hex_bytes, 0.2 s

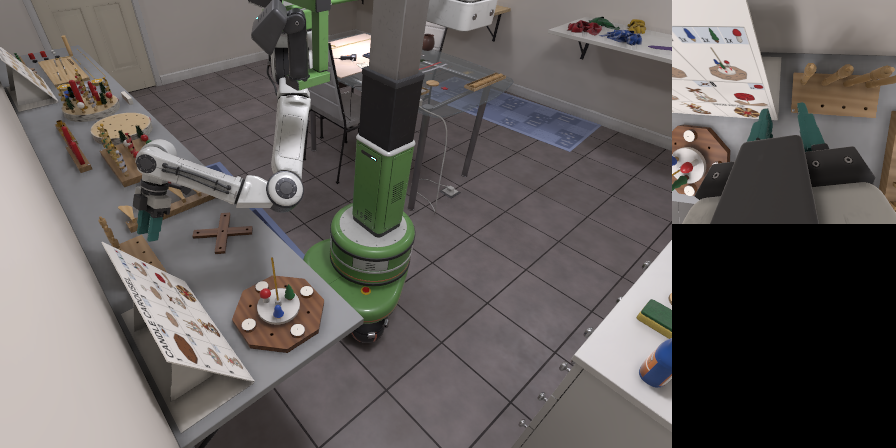R -515 751 819, -27 89 -36, -79 1 61, 38. Base. Camera 1718, 0 66 75, 100 -1 0

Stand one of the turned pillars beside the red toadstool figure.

8F899B88E8208647C8980800800800
